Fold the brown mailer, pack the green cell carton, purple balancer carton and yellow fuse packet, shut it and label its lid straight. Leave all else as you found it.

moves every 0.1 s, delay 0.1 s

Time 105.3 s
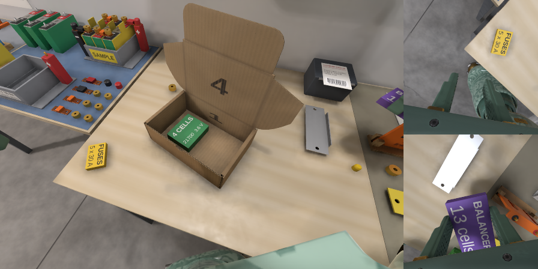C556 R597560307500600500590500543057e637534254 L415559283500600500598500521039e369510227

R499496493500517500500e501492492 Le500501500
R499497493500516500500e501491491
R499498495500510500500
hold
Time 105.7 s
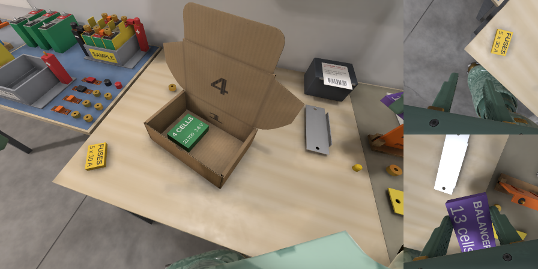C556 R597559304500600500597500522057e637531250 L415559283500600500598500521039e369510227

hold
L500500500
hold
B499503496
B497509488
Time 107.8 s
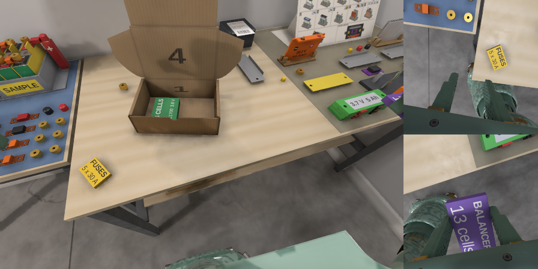C556 R597559305499600500597500522057e637531250 L415559283500600500598500521039e369510227

B490542447
B491537453
B492532459
B493526467
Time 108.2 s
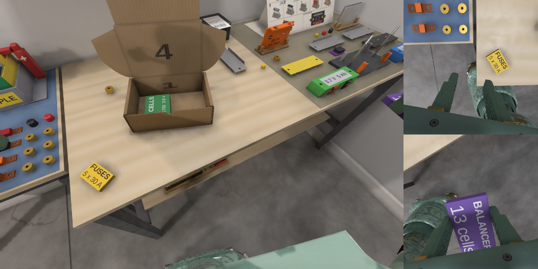C556 R597559305499600500597500522057e637531250 L415559283500600500598500521039e369510227

B494520475
B496514483
B498507491
hold
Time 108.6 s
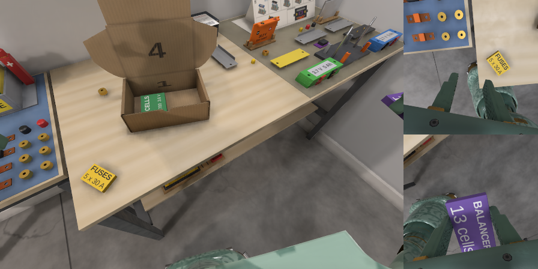C556 R597558305500600500597500522057e638531251 L415559283500600500598500521039e370510227

hold
hold
hold
R480502507
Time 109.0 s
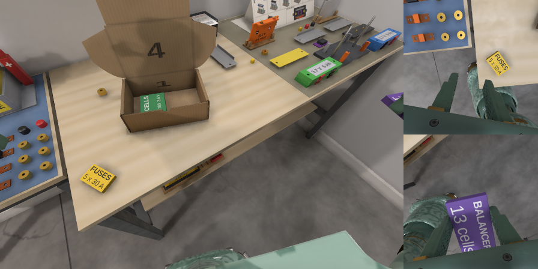C556 R597559304499600500597500522057e637531250 L415559283500600500598500521039e369510227

R460505516
R452507519
R452507519
R452507518e477505550
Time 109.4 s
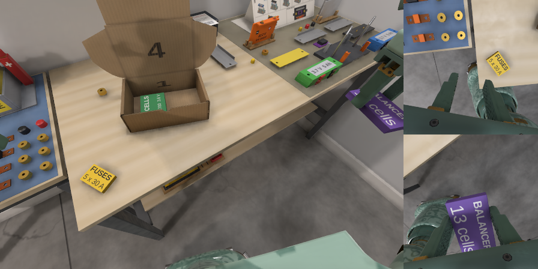C556 R578561312500600500597500522057e632534271 L415559283500600500598500521039e369510227

R452506518e474498546
R452505518e472493542
R452506519e469493540
R453506519
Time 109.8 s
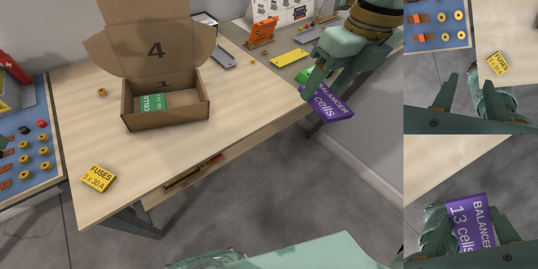C556 R557564320500600500597500522057e619532290 L415559283500600500598500521039e369510227

R453506518
R453506518
R452507519501501500500
R452506519
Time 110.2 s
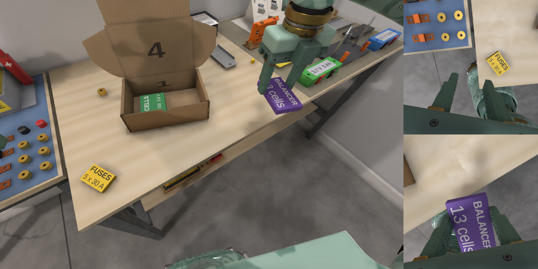C556 R537567328500600500598500522057e602532305 L415558283500600500598500521039e369510227

R452506519e455506524
R453506519e454508520
R453507519e453507517
R453506519e453506513
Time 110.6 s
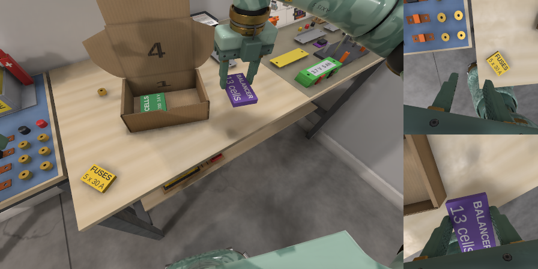C556 R516571337500600500598500522057e582535314 L415559283500600500598500521039e369510227

R453506519e451506510
R453506519
R453507518
R453506519
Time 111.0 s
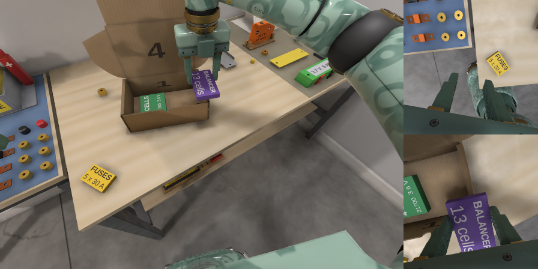C556 R495574345500600499598500522057e560537318 L415559283500600500598500521039e369510227

R456505518
R473503511
hold
R501499502
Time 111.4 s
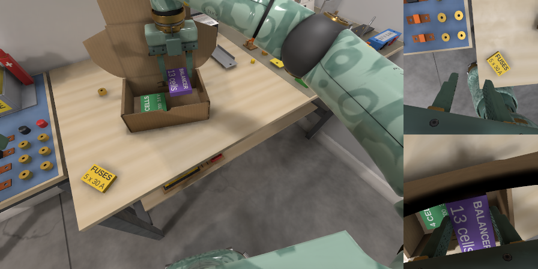C556 R483575350500600500598500522057e545537316 L415559283500600500598500521039e370510227

R501499501
hold
hold
hold
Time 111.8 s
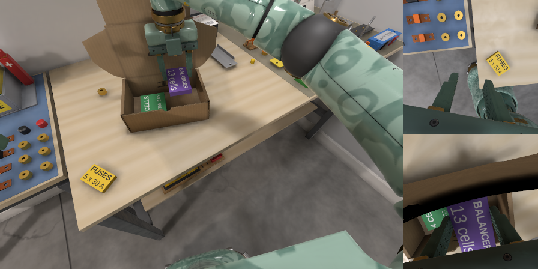C556 R483575350500600500598500522057e545537316 L415559283500600500598500521039e369510227

hold
R501499500
hold
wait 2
R500514499
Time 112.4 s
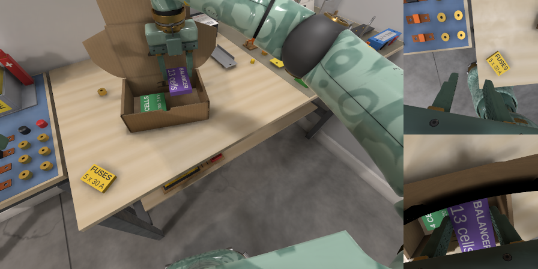C556 R483575350500600500598500522057e545537316 L415559283500600500598500521039e369510227

R501529498
R501534499e501527499
R500532500
R500530499
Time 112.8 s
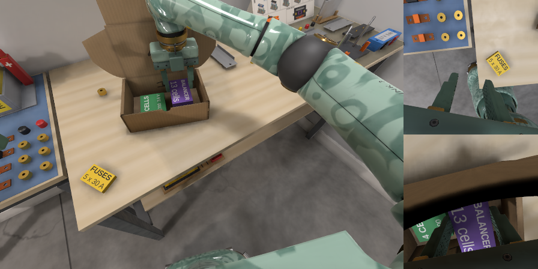C556 R483589350500600500598500522057e546547315 L415559283500600500598500521039e369510227

R500527499
R501521499
R500514499500500500511
R500507499
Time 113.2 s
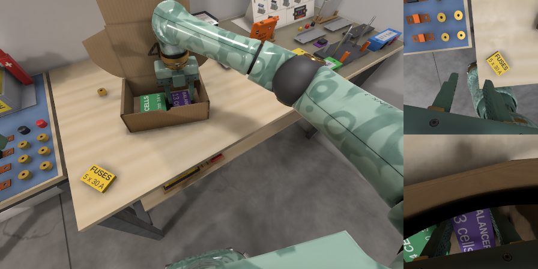C556 R483599350500600500598500522068e546553314 L415559283500600500598500521039e369510227

hold
hold
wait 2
R500478500 L509508501500508500510
R501458500 L518517502500516500521
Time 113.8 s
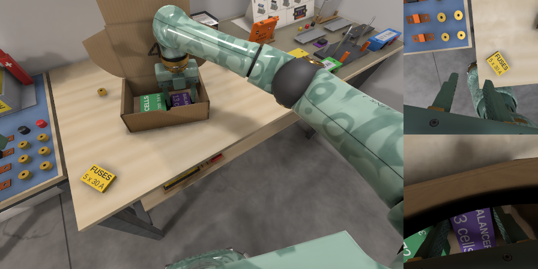C556 R483598350500600500598500522068e546551315 L415559283500600500598500520039e370510228

R506452499500499500500 L521520503500519500500
R513456497500497500497 L521520503500519500511
R527466496500494500500 L522519503501519500500
R539477494499491500497 L522519503501519500510
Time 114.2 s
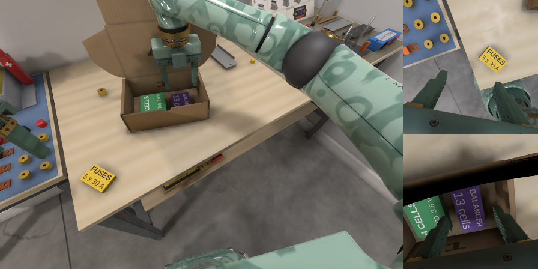C556 R487579349499600501597500525065e553540317 L424568284500600500600500492071e372512237

R546485493499489500500 L522519502500519500500
R548490492499489499497e545500498 L520521502500518499509
R548492492499489499500 L518526502500516499500
R548492492499489500497 L516532502500514500500
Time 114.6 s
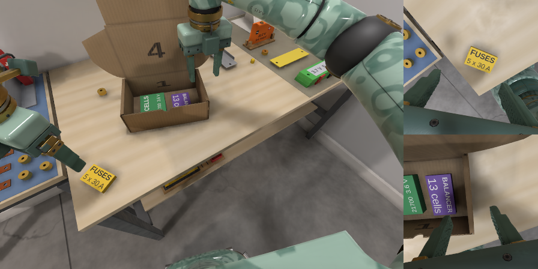C556 R506573346500600501592500540059e572539317 L433577286500600500593500464090e374516247

R549491492499489500500 L510536501500508500500
R549491492499489499497 L504535500501503499500
R548491491499489499500e543491484 L500522499
R544492492499490500497e539488483 L499507499
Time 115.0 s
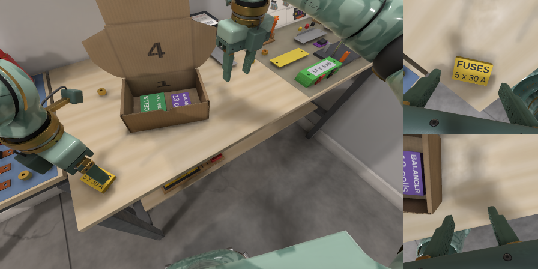C556 R527569343500600501584500554053e592536311 L437593286500600500589500455090e375524252

R528495495499493500500e524491488
R511499498500497499497
R501500500500500499500
R500500500500500500497
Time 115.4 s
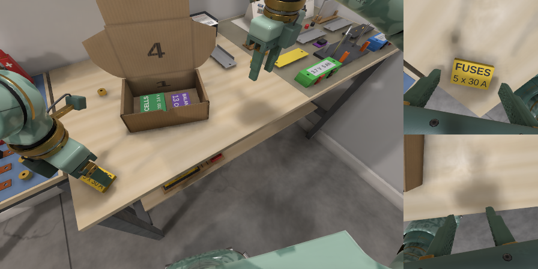C556 R537567341500600500579500561047e598534308 L436593286501600500589500455090e375524251

R500500499500500500500
R500500499500500500497
hold
L501504499500500500497
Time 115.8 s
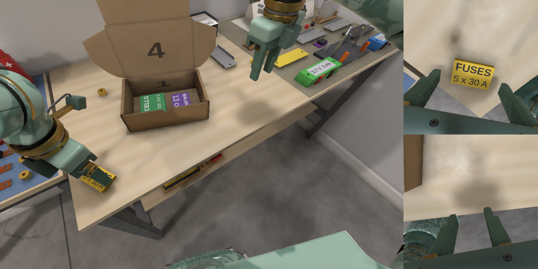C556 R537567341500600500579500561041e598534308 L436593286500600500589500455090e375524251

L503513498500499500500
L503517498
L501516499500499500497
R500499499500500500497 L500511499
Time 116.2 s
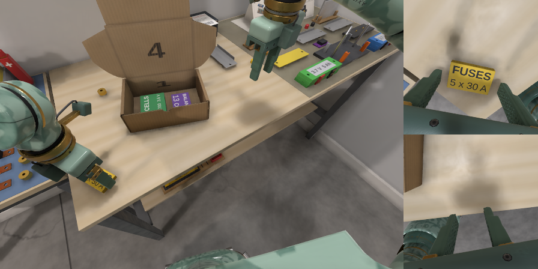C556 R537568341500600500579500561041e598534308 L437599286500600500590500456084e375528253

L500505499500500500497
hold
L500500500500500500497
hold
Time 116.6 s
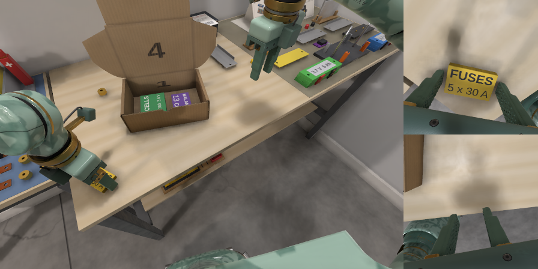C556 R537567341500600500579500561038e598534308 L437601286500600500590500456078e375529253

L500499499500500500497
hold
L500499500500500500497
hold
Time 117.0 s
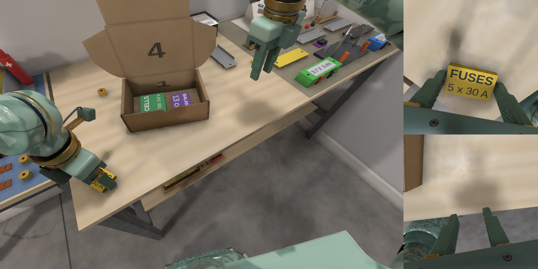C556 R537567341500600500579500561038e598534308 L437601286500600500590499456072e375529253

L500500499500500500497
hold
L500500499500500500497
hold
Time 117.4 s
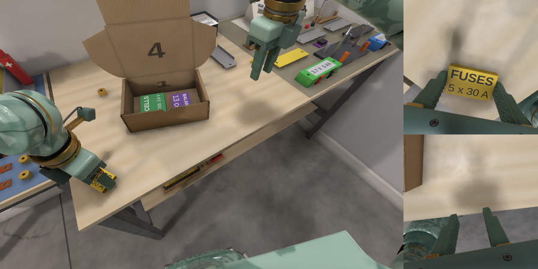C556 R537567341500600500579500561038e598534308 L437601286500600500590500456069e375529253

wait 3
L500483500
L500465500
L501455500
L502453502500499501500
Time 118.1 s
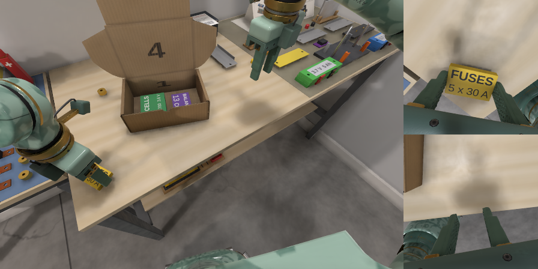C556 R537567341500600500579500561038e598534308 L437591286501600500590499456069e375521251

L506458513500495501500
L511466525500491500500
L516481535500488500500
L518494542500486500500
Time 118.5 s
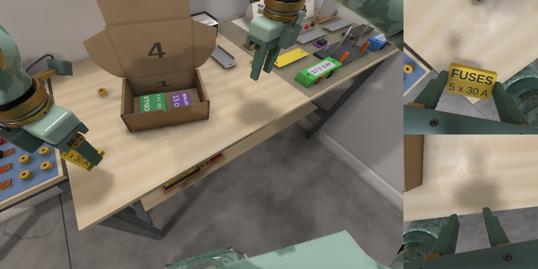C556 R537567341500600500579500561038e598534308 L441575294500600500594500465067e382511257

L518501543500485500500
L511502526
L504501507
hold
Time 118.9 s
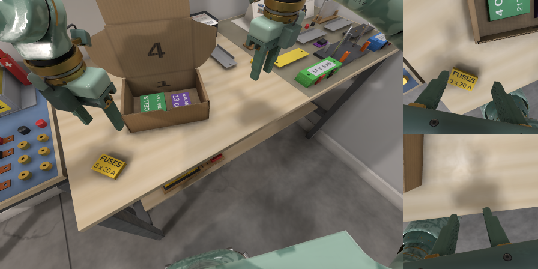C556 R537568341500600500579500561038e598534308 L446575307500600499598500480067e389510265

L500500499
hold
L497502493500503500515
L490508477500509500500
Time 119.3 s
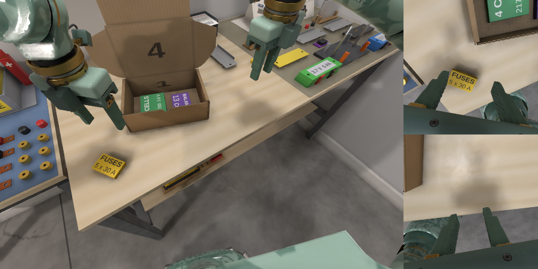C556 R537568341500600500579500561038e598534308 L446575307500600500598500479067e388511264

L485516468500513500518
L487524471500512500500
L492530480500508500500
L496534490
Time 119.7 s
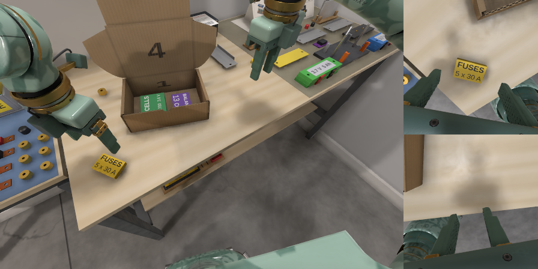C556 R537567341500600500579500561038e598534308 L441583296500600500593500463090e380518258

L499529497
L500516499
hold
hold
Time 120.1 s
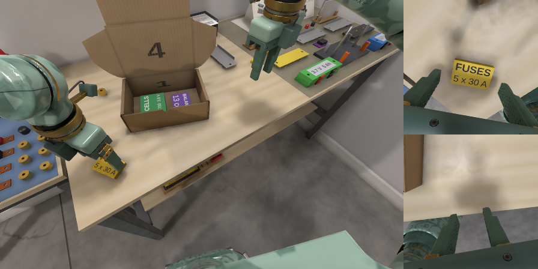C556 R537567341500600500579500561038e598534308 L441593294500600500593500462090e380523259

hold
hold
L502508499500500500497
L503516499500499500496
L502517499500498500497
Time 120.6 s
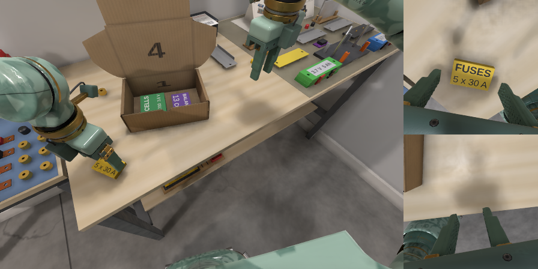C556 R537567341500600500579500561038e598534308 L441596294500600500593500462086e380525260

L500514499500499500500
L500508499500500500497
L500503500
L500500500500500500497
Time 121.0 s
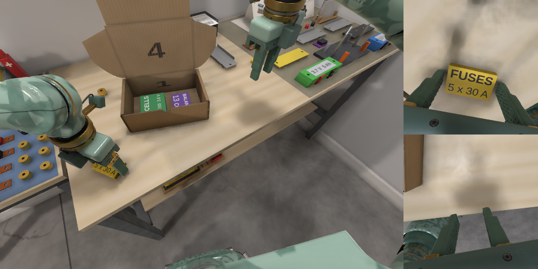C556 R537567341500600500579500561038e598534308 L441601294500600500593500463081e380527261

hold
L500499499500500500497
hold
L500500500500500500497
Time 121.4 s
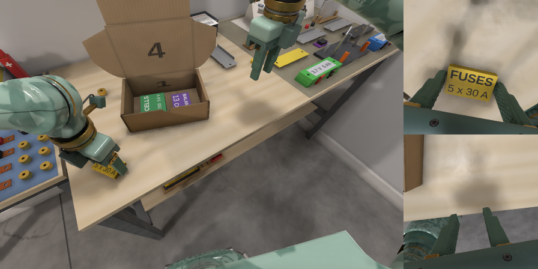C556 R537567341500600500579500561038e598534308 L441601294500600500593500463075e380527261

L500500500
L500499499500500500497
L500499499
L500499499501500500497
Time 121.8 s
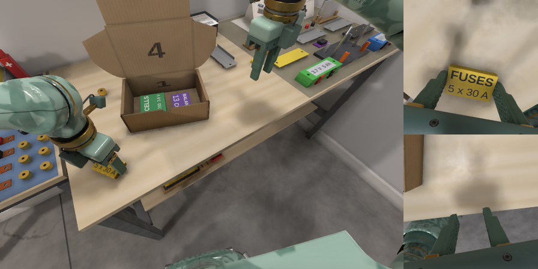C556 R537567341500600500579500561038e598534308 L441601294500600499593500463069e380527261

hold
L500500500500500500500
hold
hold
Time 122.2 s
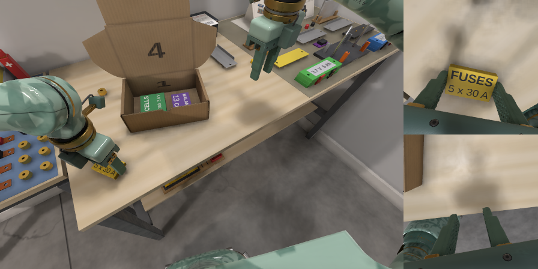C556 R537567341500600500579500561038e598534308 L441601294500600500593500463069e380527261

hold
L500482499
L500464499
L501453500
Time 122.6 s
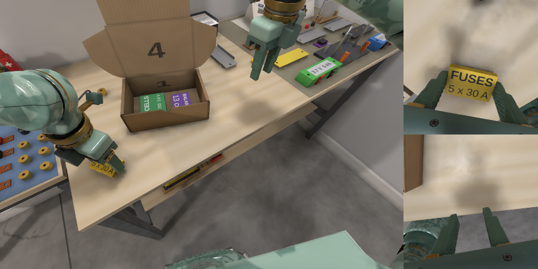C556 R537567341500600500579500561038e598534308 L441593294500600500593500464068e380523259

L502451503500499500500
L507458515500495500500
L512469528499490500500
L517484539499486500500
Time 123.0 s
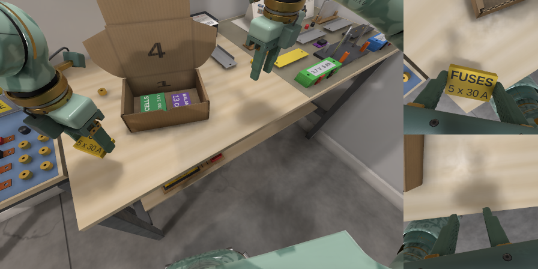C556 R537567341500600500579500561038e598534308 L444576301500600500596500471068e385512261

L519495545500484500500
L520501546501484500500
L520503547501483500500
L520503547501483500500
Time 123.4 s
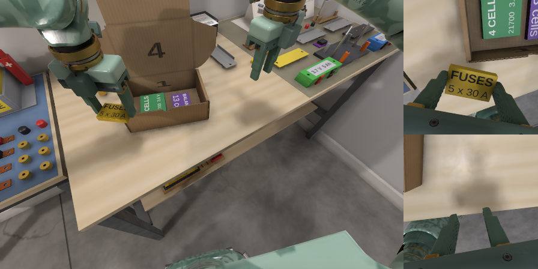C556 R537567341500600500579500561038e598534308 L452575321500600499600500495068e399510273

L520503547501484500500
L520503547501484501500
L519503544501484500500
L512502527501490500500
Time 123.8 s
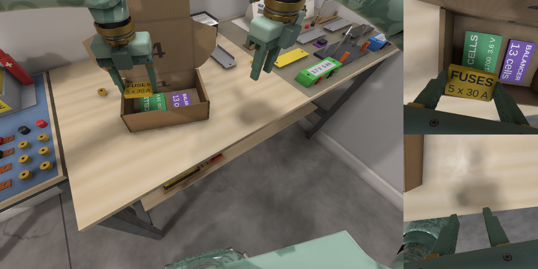C556 R537567341500600500579500561038e598534308 L461576341500600499598500519068e418513284

L503501509
hold
hold
L499516500501500500500
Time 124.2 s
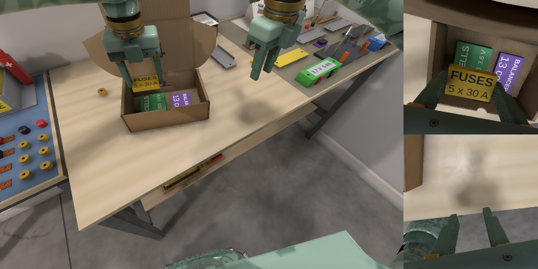C556 R537567341500600500579500561038e598534308 L462576343500600499598500522068e420514285

L499531500
L498535500
L499530500
L500522499
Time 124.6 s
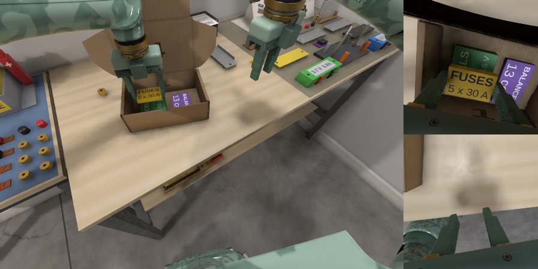C556 R537567341500600500579500561038e598534308 L461590343500600500598500522068e419522287

L501515499500500500511
L500508499
hold
hold
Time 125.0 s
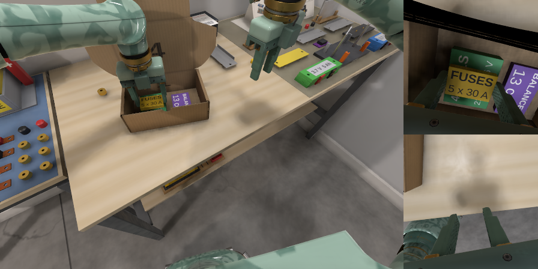C556 R537567341500600500579500561038e598534308 L461594343500600500598500522079e419524287

hold
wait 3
R489490501502493501503 L500477499
R478481502504485501505 L498456499501502500500
R473476502505483501500e479484509 L490451496502507499500
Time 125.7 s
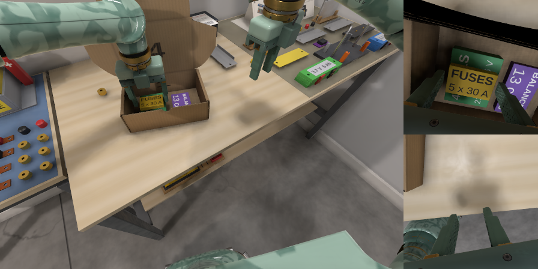C556 R534565342499600502574499567043e594532309 L461587343500600500598500522079e418519286

R473477503504483501500e479484508 L482459493504512497500
R474477503504483502500 L479469491505515496500
R474478503504483502503 L478477491505516497500
R474478503505483502500e479489506 L477480491505517497500
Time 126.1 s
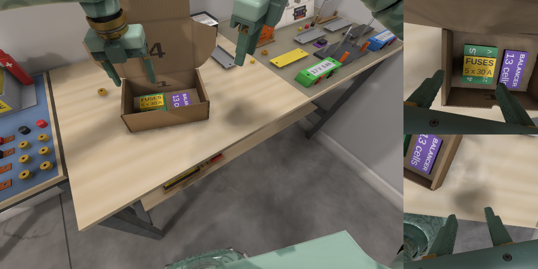C556 R522555343496600508555496584046e585527313 L454572341505600506600495503079e406514279

R473477503505482502500e479487504 L477481491505517497500e471497482
R473477502504482501500 L477482490505517497500
R474477502504483502504 L478482490505517497500
R474478502505483502500e480490502 L477482490505516496500
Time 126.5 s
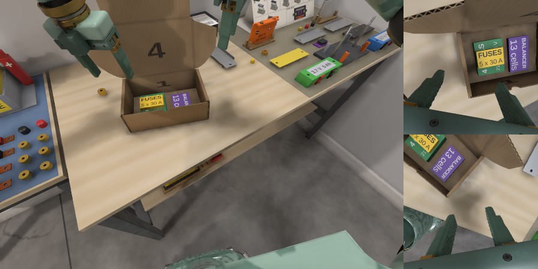C556 R510545345492599512530491595050e575522315 L444564337512599512597491477079e394514271

R474478503505483502500e479488501 L477482491505516496500
R473478503505483501500 L478482490505517497500
R473478502505483502504 L478482490505517497500
R473478503504483502500 L479482490505516497500
